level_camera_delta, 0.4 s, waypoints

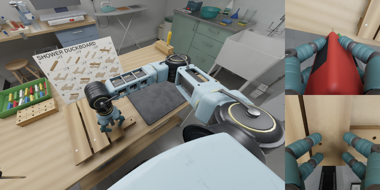R -139 473 199, -1 100 0, 83 1 55, 32, tips 18 -24 131, 19 24 131, -19 24 131, -19 -23 131. L -384 293 -2, 0 100 0, 70 0 71, 15, tips 22 15 128, 19 -16 130, -19 -15 129, -19 18 130. Base. Head -34 52. Camera 554, 0 78 62, 100 0 0

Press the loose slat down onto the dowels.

R503509496500500500501t500500500i500500500m500501500r500500500 L500499500500500500485t497469481i499543468m499543462r499455467
